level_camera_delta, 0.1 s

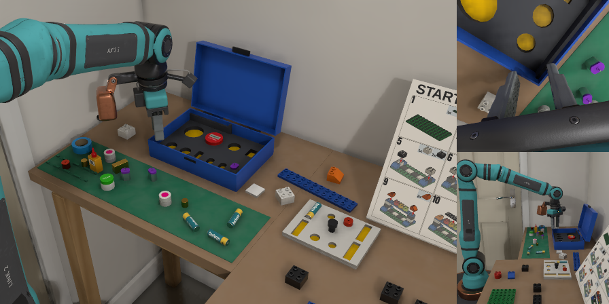R -170 730 1076, 1 100 0, 24 -1 -97, 37. Camera 1582, 0 59 80, 100 0 0

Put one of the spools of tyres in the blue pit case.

R427502485501503501500
